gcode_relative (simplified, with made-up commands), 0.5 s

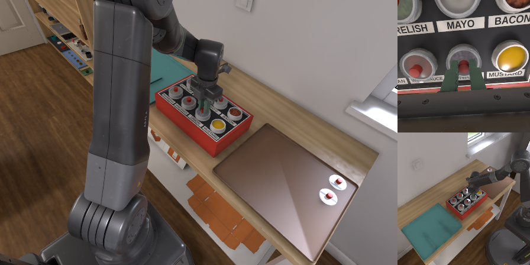R 510 168 116, 0 0 -100, 1 -100 0, 16. Base. Camera 58 -218 689, 48 42 -77, 72 -69 7

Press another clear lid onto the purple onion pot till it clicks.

G91 G1 X1.1 Y0.1 Z8.3 A0.0 B-0.2 C0.0 S30.3
